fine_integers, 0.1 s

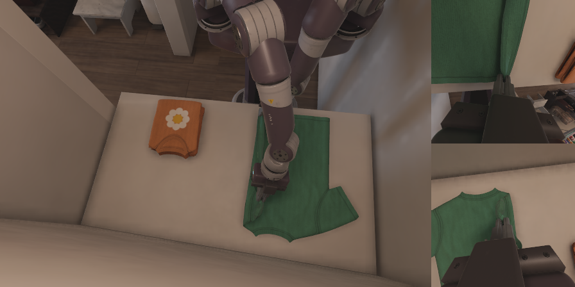R 556 5 101, 43 -14 -89, 1 -99 16, 5. L 249 -15 45, 1 -34 -94, 1 -94 34, 4. Base. Camera 686 -37 916, -32 -14 -94, -16 98 -9
55620,450,10057,29183,600,6525,465,24860,-1518,4466,27971,157,110,427,0,0,0

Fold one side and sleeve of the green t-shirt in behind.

55617,422,10103,29195,599,6524,645,24849,-1521,4495,27977,156,107,602,-6,-15,0
